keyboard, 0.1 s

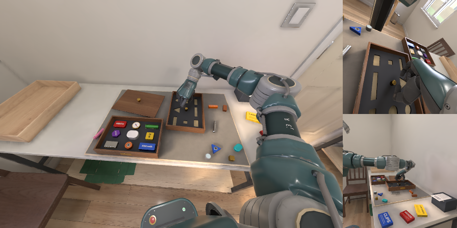R 81 449 452, -1 100 0, -61 -1 -79, 15, tips 17 26 106, 17 68 108, 6 43 75, -10 40 66, -21 39 60. Base. Head -14 49. Camera 515, 0 76 65, 100 0 0

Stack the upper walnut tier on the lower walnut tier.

> d1 f6 s1
